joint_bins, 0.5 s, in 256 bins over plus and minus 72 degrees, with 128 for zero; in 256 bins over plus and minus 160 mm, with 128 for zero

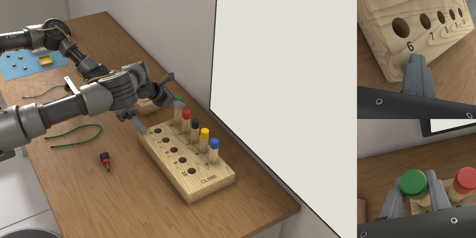R joints 100 14 -119 77 -45 -29 -27, 767 -147 154, 75 -2 -66, -3 -100 0, 29. L joints 85 7 -123 78 2 -2 -46, 613 -123 67, 29 -80 -53, -61 -58 54, 0. Torso joints 759. Base. Camera 41 -1280 1182, 41 65 -64, 84 -54 0

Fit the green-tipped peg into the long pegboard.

138 138 131 153 115 123 141 0 128 128 128 128 128 128 128 0 128 128 128 128
